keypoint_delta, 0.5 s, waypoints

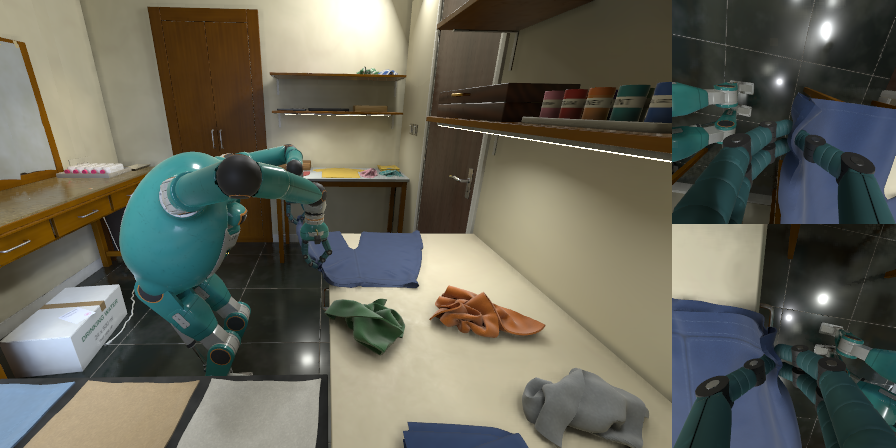R -64 478 887, -1 100 0, -97 -1 -25, 0, tips 0 -16 144, 12 -2 144, -12 -2 145. L -171 472 1269, -1 100 1, 99 1 16, 0, tips 0 18 143, 12 2 145, -12 2 145. Base. Camera 1347, 0 36 93, 100 -1 0

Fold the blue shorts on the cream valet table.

R510485499500500500500500502t500525487i500483490m500481489 L541451500499499500499499501t500477489i500518490m500518489
